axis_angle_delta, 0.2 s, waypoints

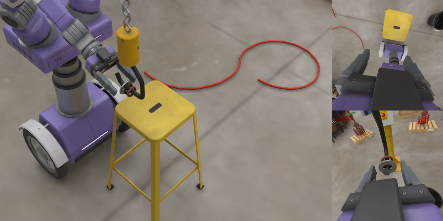R 663 -200 1121, 94 0 -34, 0 -100 0, 68. L 470 188 1197, 0 0 -100, 0 -100 0, 94. Camera 1388 -785 2036, -45 49 -74, 72 69 2

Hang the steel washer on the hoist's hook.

right position: -1.9 0.0 0.3; rotation: 0.10 0.99 -0.01 0.4
left position: 0.0 0.0 -0.1
